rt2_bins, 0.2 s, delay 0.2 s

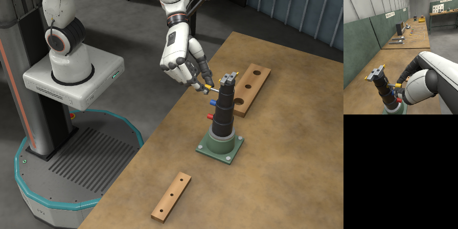R 678 -102 229, 69 -3 -72, -4 -100 0, 1, tips 21 52 176, 23 84 178, 9 64 89, -15 61 79, -31 59 72. Base. Camera 1048 -981 1043, -34 62 -70, 88 48 0

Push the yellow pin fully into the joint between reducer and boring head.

0 137 128 129 128 128 128 255 128 128 128 128 128 128 128 128 128 128 128 128 128 128 128 128 128 128
